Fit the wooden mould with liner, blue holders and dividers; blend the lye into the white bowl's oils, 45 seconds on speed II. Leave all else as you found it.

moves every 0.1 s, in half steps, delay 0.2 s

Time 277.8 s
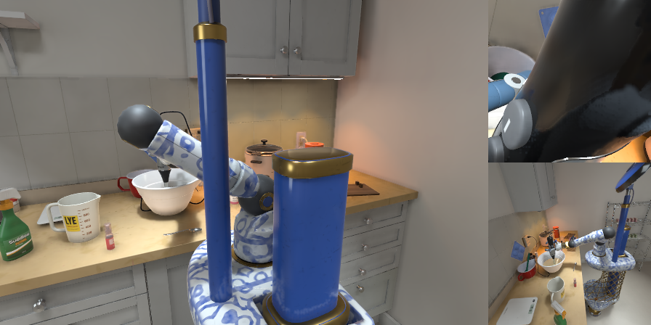C515 R416557528470511595595500530066t500462643i536523643m465522642e438522391

R508500494502540500500i500499501
R508500494504540501500i500499501m500499502
R504502491504540501500i500499502
R506502491502540498500i500499501e481618518
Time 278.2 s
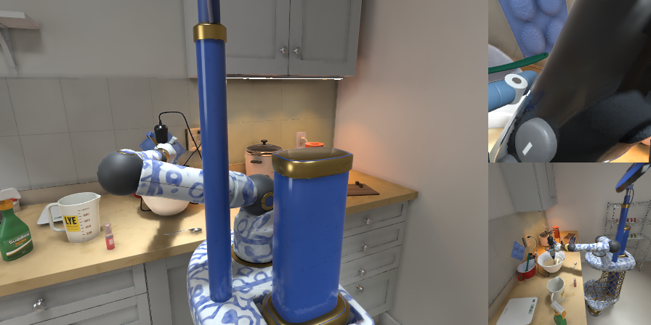C515 R419557527499509600600500501065t500462643i536522645m464522644e430550383

R506502491502540498500m500500501
R507500489504540499500m500500501
R507500489502540498500
R506500491502540498500
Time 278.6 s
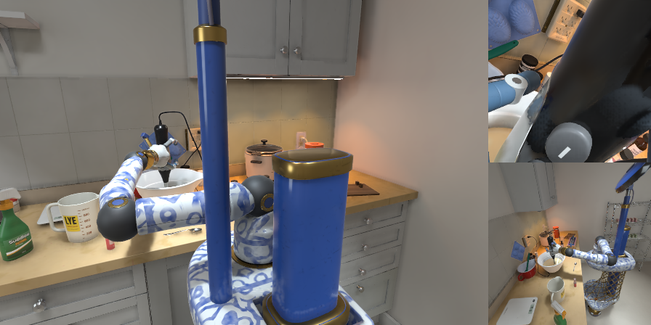C515 R421557524527507596596500473065t500462643i536522646m464521646e427571388

R502502490502536498500
R498502489502532498500
R495500487502520498500
R491500488502510498500m500499500
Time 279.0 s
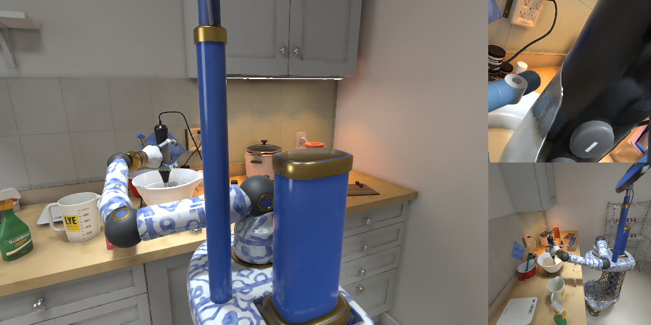C515 R422558522552505585585500448065t500462643i536521646m464521647e424576399

R487500485502504498500m500498500
R487500487502502498500
R492500492502500498500m500497500
Rm499497500
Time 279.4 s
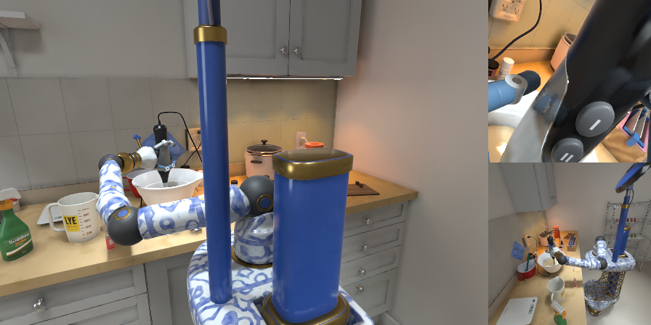C515 R420558519558503581581500442065t500462643i536521646m465521647e424578400

hold
Rm498498500
Rm498499499
Rm498501499
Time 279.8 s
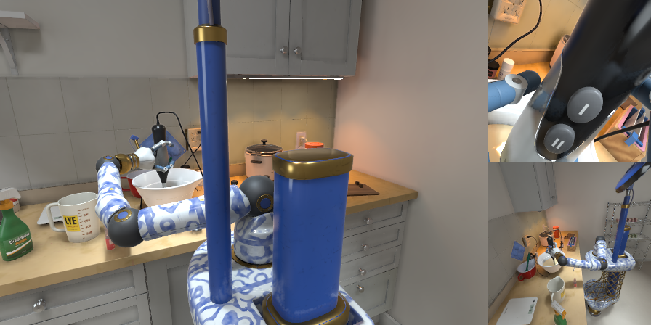C515 R419558518558502581581500442065t500462643i536521646m464519647e424578400

Rm499502500
Rm500503500
Rm501501501
hold
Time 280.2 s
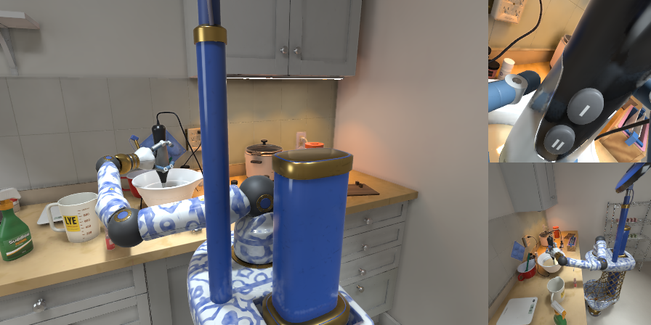C515 R419558518558502581581500442066t500462643i536521646m463521646e424578400

hold
hold
R499500494500508500500
R496498489500516500500
